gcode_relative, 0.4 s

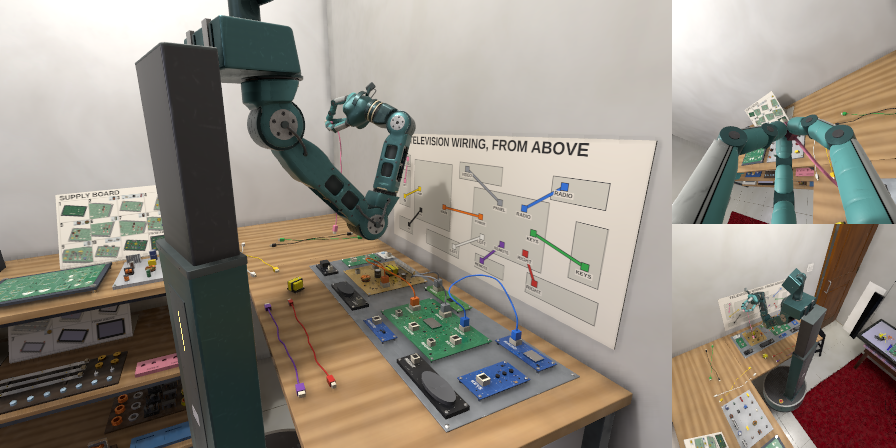R 392 169 1296, -12 97 -19, 29 -15 -95, 4, tips 0 -6 150, 12 7 152, -10 6 151. Base. Camera -285 -708 1294, 59 76 -28, 78 -62 -5

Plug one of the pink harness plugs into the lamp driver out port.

G91 G1 X-0.5 Y1.0 Z-1.3 A0.0 B0.0 C0.0 S22.4
